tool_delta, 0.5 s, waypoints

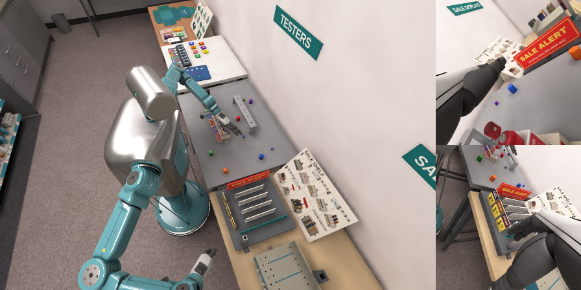R -74 926 54, 0 100 0, 54 0 84, 96, tips 15 -12 123, 24 105 124, 4 106 125. L 44 1020 792, 28 93 -25, -70 37 61, 30, tips 55 -104 74, 27 -144 97, 5 -154 102. Base. Camera 1114, -2 83 56, 100 2 0

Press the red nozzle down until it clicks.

R499500500500500500500t500500500i499500500m500500500 L501513536513500500499t500500500i500500500m500500500 B500500500
